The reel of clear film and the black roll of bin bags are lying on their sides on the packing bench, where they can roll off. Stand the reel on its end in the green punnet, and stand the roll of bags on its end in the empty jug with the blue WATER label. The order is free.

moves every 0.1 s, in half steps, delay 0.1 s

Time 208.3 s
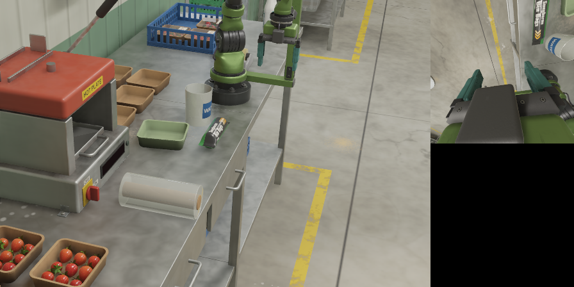C528 R556674705500600500403500526094e526605776

hold
R496502494
R489504488
R476510472499496502500
R460516456498492506500
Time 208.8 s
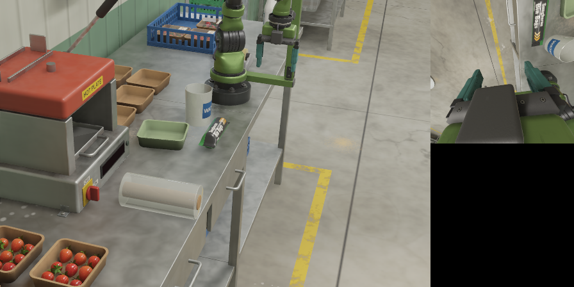C528 R555674704500600500403500526094e526605775

R446522443495484509500
R438524436492474512500
R437526433490468516500
R439524432490468516500
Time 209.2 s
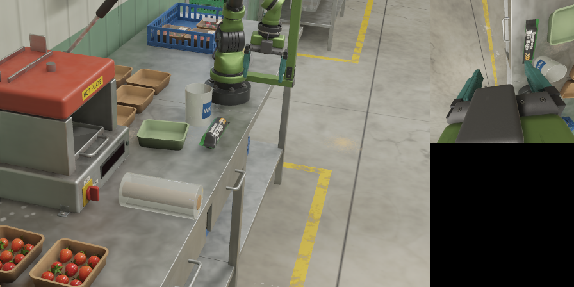C528 R543679691493600495401494511094e527606768

R439524432490468516500
R439524432490468518500
R439526432490468518500
R441526433490468518500
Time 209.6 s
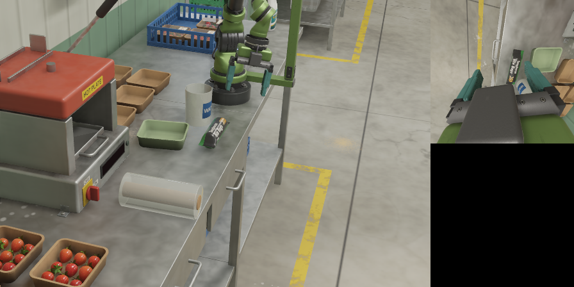C528 R530685676483598486402481488094e527609760

R441524433490468518500
R441524433490466516500
R442526431490466516500
R444526431488468515500
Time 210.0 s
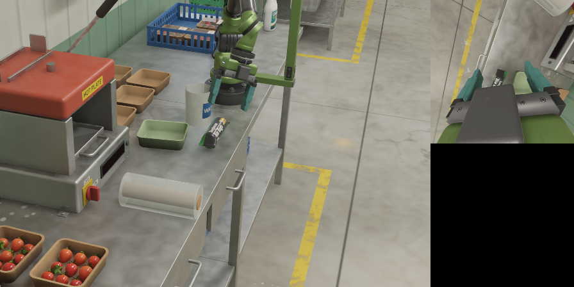C528 R517690662477594474411469467094e525612752

R446526432488468517500
R446526430490468518500
R448528431490468516500
R448528431490468516500
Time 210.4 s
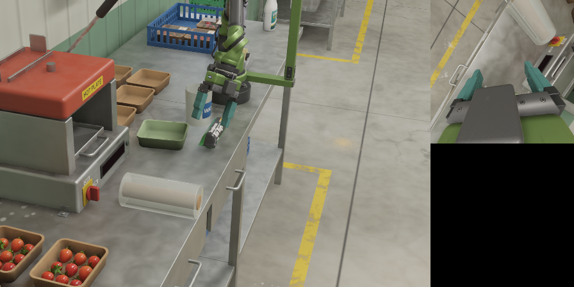C528 R505696647473588461426456450094e522618743

R449528429490466518500
R449528429488466517500
R451530430488468515500
R453530430490468516500
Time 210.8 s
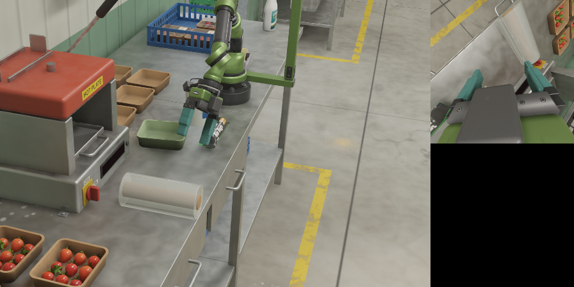C528 R494702632474582448446444438094e516625734

R455532429490468516500
R455532429490468516500
R460530433490470516500
R466528441491472514500
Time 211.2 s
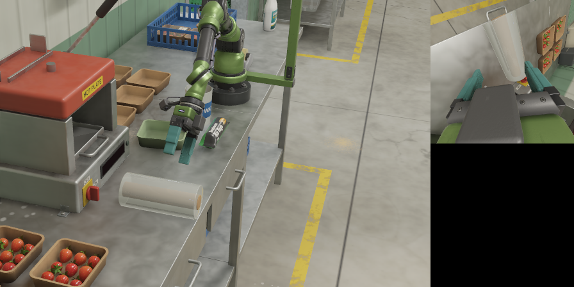C528 R485709617478575438469434431094e507637726

R476522455492478510500
R485514471494486506500
R495506483
hold
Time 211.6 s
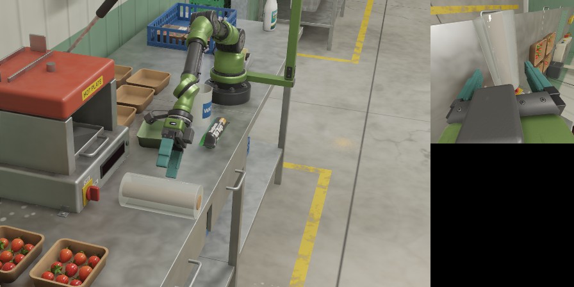C528 R480713608483571432483429431094e499648721

hold
R500502500
R499508496
R498516489
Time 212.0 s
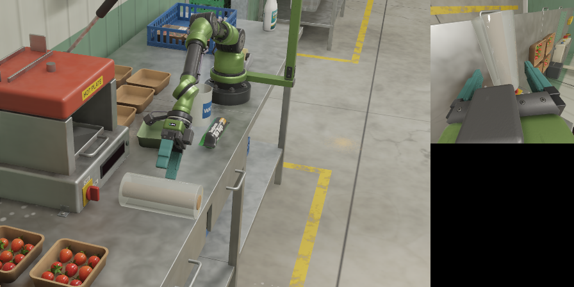C528 R480714608483571431483429432094e499649721

R495526477
R492532468500498500500
R492534468
R493530472
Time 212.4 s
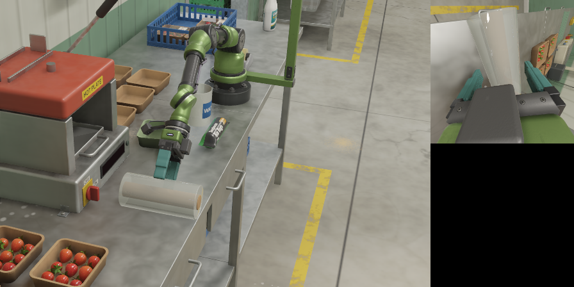C528 R479720602483571432483430431094e499657717

R496524475
R496518482
R496512488
R498506493
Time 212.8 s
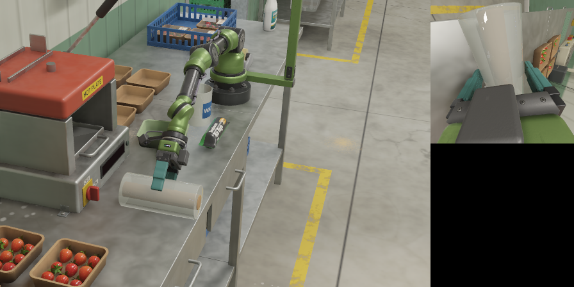C528 R477724598483571432483430431094e500671713

R501504496
hold
hold
hold
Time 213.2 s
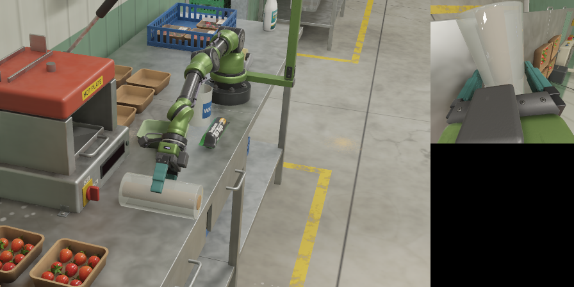C528 R478725597483571431483429431094e501675713

R498500499500500500460
R498500499500500500460
R500500500500500500460
hold
R500498500500500500490
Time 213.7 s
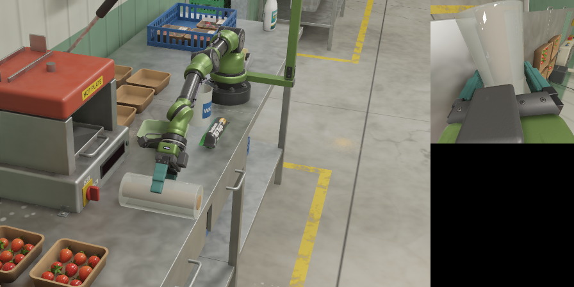C528 R477725597483571431483429431089e501675713

R500498500500500500490
R501492503500500500490
R502484505
R500464511499502502500
R500436517501504504500
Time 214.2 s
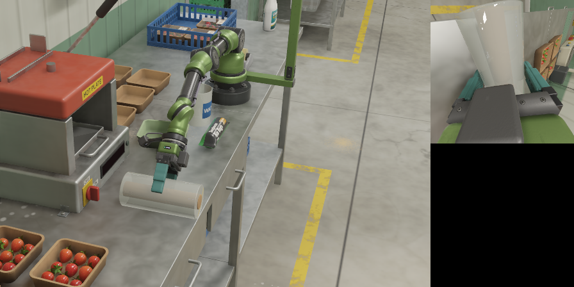C528 R478725598484572432483430430089e501673713

R500420530507506509500
R499424538514510515500
R495432543518514521500
R492438546522516523500
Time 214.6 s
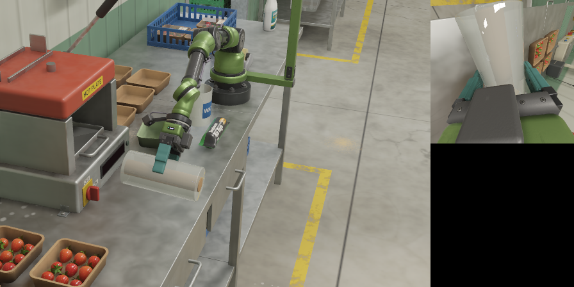C528 R478712604475574437484433427089e503657716

R491442550524518523500
R490448554523518525500
R489456560523516525500
R487462566521516524500
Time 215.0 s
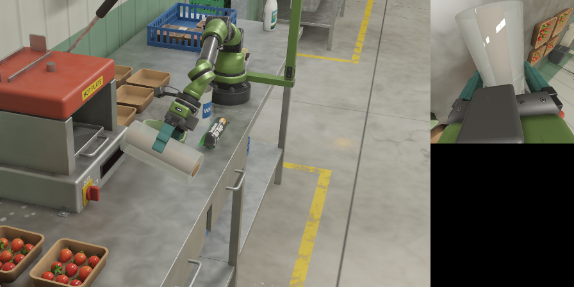C528 R476701615456577454485444419089e511649718

R487468567522516523500
R488472570524518523500
R487476572525518526500
R489482573525516526500
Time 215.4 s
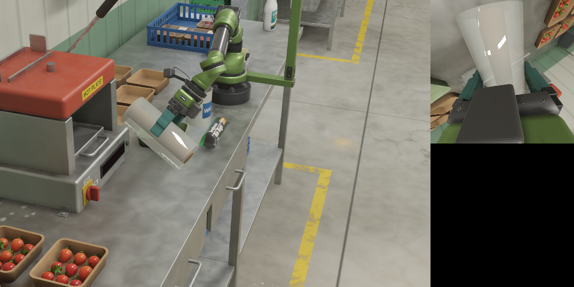C528 R473695629438574474484455412089e518642721

R491486573523516525500
R492488576523518525500
R492490576523518525500
R495492575525518526500
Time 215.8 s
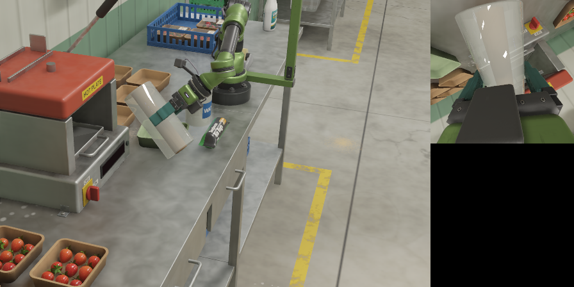C528 R471692644424565494480467408089e525638723

R495494575525518526500
R497494575523518525500
R497496575523518525500
R500496572525516524500
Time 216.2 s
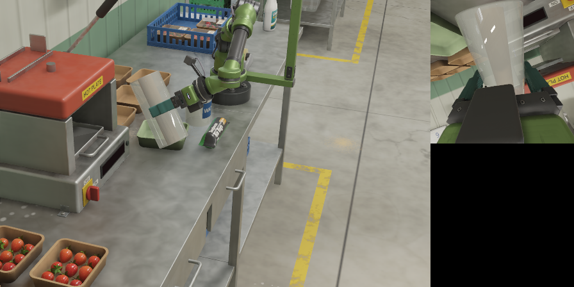C528 R470692658415551512473478406089e531637724

R500498572525516524500
R500498572525518526500
R499500574525518526500
R502502573525518526500
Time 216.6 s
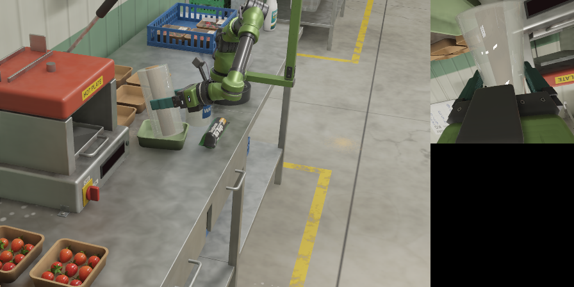C528 R469692676410530532464490407089e537639725

R503504569523518525500
R503504563522516523500
R504504550519512519500
R501504532512508513500
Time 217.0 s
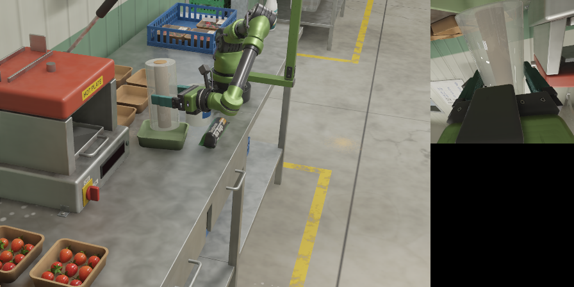C528 R470693690412509546454498411089e543643723

R500504517508506507500
hold
R502498501501500503500
R500498500
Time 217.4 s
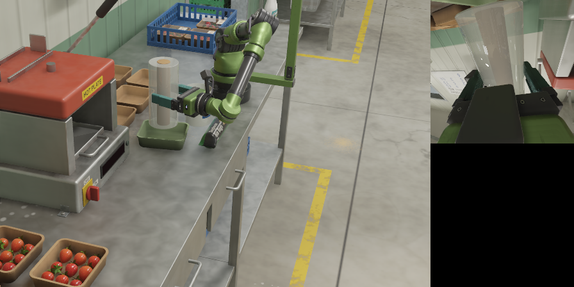C528 R470694695413501550450500413089e544646722

hold
hold
R500508500
R500520500
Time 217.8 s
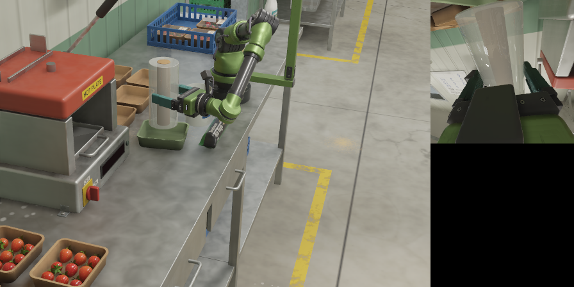C528 R470694695413500550450500413089e544646722

R500534500e492520487
R500540500
R500540500
R500534500
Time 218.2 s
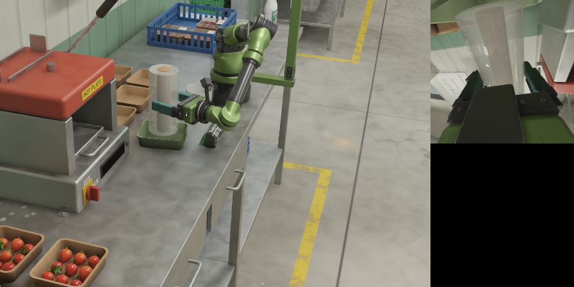C528 R470701695413500550450500413089e543650720

R500528500
R500520500
R500512500
R500506500
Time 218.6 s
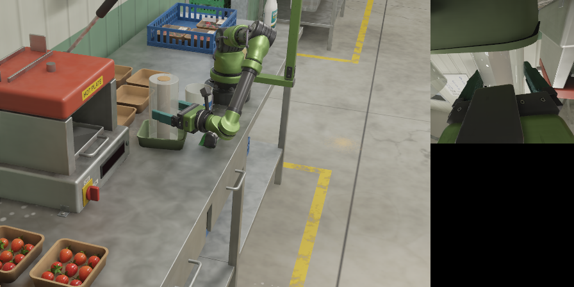C528 R470708695413500550450500413089e543654718

R500502500
hold
hold
R500498500
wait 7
R500500500500500500510
hold
hold
hold
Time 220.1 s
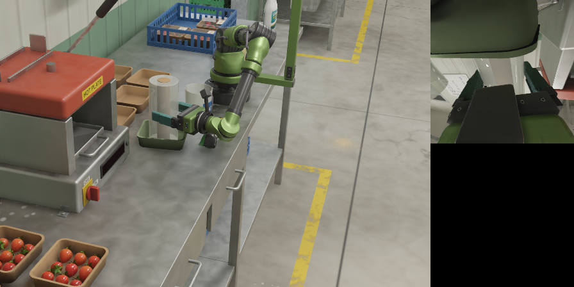C528 R470709695413500550450500413089e543655718

hold
hold
R508498494
R520492490
R537482479
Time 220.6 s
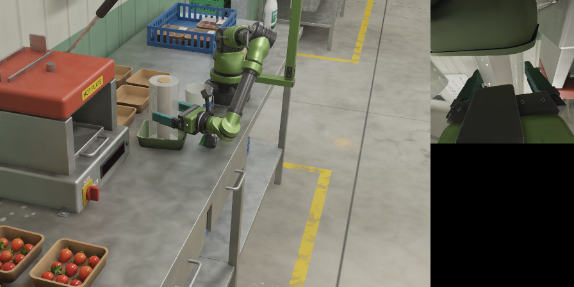C528 R471708694413500550450500413094e543655718

R548474472
R547476474496502499500
R541482481492506497500
R531490490483512494500
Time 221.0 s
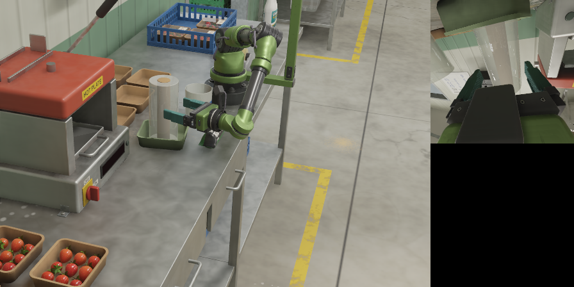C528 R481704689414502551449499414094e547655719

R524498498475516491500
R520504503470520489500
R521506505469520487500
R521506505469520487500
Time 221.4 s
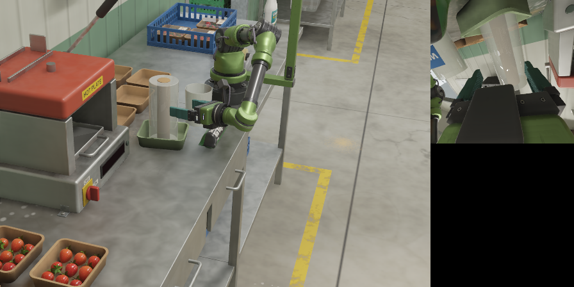C528 R486703689421518559439488422094e546653719

R521508505469520487500
R521510505469522487500
R521508505470522487500
R522510504470520487500
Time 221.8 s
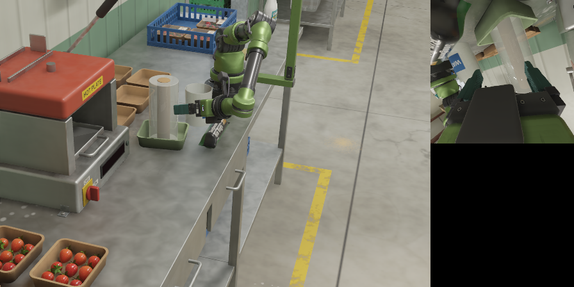C528 R491705690434539564426478437094e542647721

R520510503469520487500
R520510505468520489500
R521510505469520487500
R522512504470520487500
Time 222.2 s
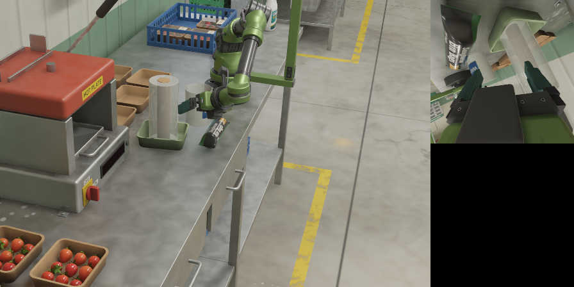C528 R495707691447559561416473454094e538640724

R520512503470520487500
R520512503469520487500
R521512501469520487500
R521514501469520487500
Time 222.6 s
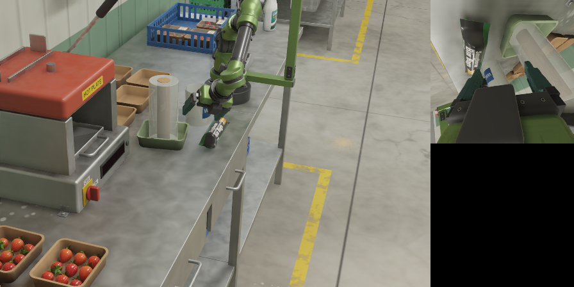C528 R500710691463577552407473474094e535632729

R518514502469522487500
R519512500469522487500
R517514500470520487500
R517514500470520487500
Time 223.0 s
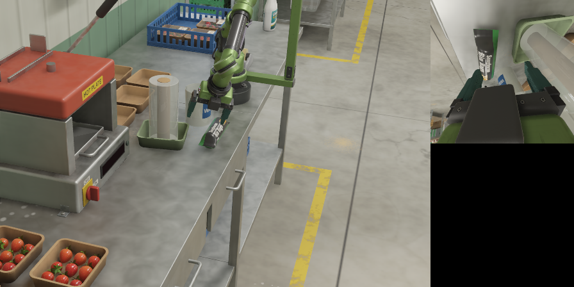C528 R504713692478590538402479494094e531624736

R515516499468520489500
R514516496468520489500
R512516496470520487500
R510516497470518487500
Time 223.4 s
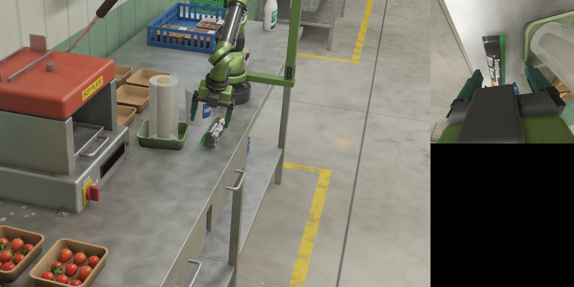C528 R507716691491598518402488513094e529618743

R506514496472516488500
R504510495479514493500
R501508496487510495500
hold
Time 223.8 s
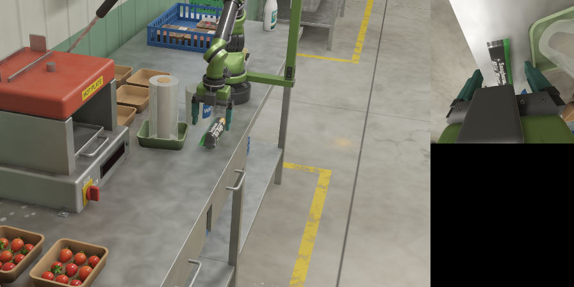C528 R508719690499600502403499525094e526614749

hold
hold
R500510500500500500477
R500524500
R500538500
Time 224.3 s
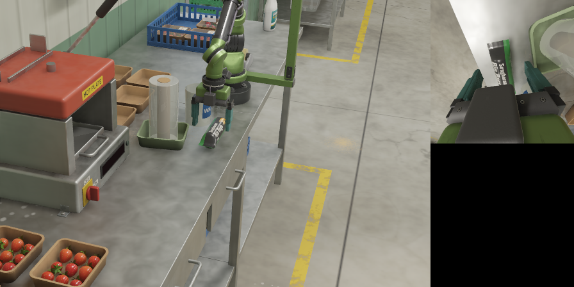C528 R508720690500600500404500526094e526614749

R502546501
R502542501
R500532500
R498522499
